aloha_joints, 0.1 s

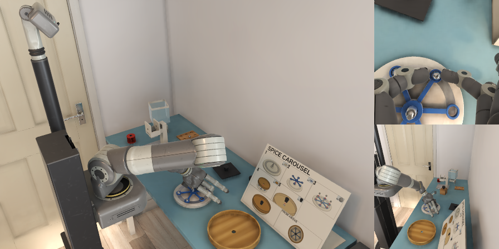R joints 52 71 58 144 55 -78 37, 516 41 39, 61 -3 -79, 9 -99 10, 17, tips 0 -24 158, 30 104 172, 0 16 161, -30 104 172. Torso joints 847. Camera -187 -1024 1073, 44 76 -47, 85 -52 -5
[0.900, 1.247, 1.004, 2.510, 0.957, -1.364, 0.654, 0.11, 0.000, -0.024, 0.158, 0.030, 0.104, 0.172, 0.000, 0.016, 0.161, -0.030, 0.104, 0.172, 0.847]

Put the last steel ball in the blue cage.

[0.852, 1.230, 1.044, 2.490, 0.984, -1.363, 0.645, 0.22, 0.000, -0.030, 0.158, 0.030, 0.120, 0.161, 0.000, 0.027, 0.160, -0.030, 0.120, 0.161, 0.847]
